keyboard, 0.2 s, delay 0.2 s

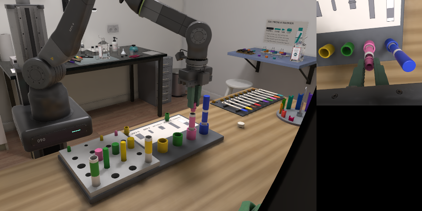R 122 312 770, 0 100 0, 79 0 62, 16. Camera 464, 0 39 92, 100 -1 0

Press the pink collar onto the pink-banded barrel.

> a1 f7 x7
